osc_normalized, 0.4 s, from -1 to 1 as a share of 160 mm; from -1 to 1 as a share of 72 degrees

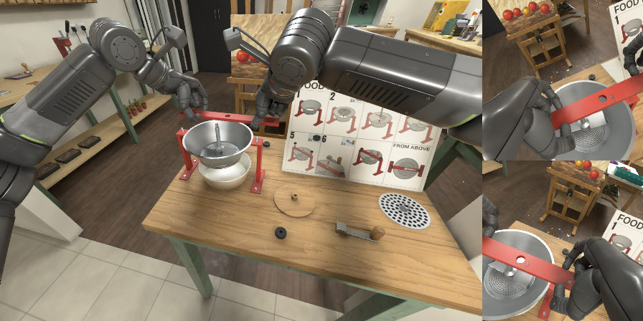R 579 46 1046, 3 34 -94, 99 -11 0, 13, tips 18 27 107, 18 65 109, 7 45 63, -10 43 56, -22 42 51. L 592 187 1047, -4 -34 -94, -99 11 0, 13, tips 17 -27 107, 17 -65 108, 6 -45 63, -10 -43 56, -22 -42 51. Base. Camera 164 15 1277, 75 13 -65, 15 -99 -2

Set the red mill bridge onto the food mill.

[0.104, 0.204, -0.129, 0.000, 0.000, 0.000, 1.00, 0.000, 0.000, 0.000, 0.000, 0.000, 0.000, 0.000, 0.000, 0.000, 0.000, 0.000, 0.000, 0.000, 0.000, 0.000, 0.102, 0.205, -0.127, 0.000, 0.000, 0.000, 1.00, 0.000, 0.000, 0.000, 0.000, 0.000, 0.000, 0.000, 0.000, 0.000, 0.000, 0.000, 0.000, 0.000, 0.000, 0.000, 0.000, 0.000, 0.000]
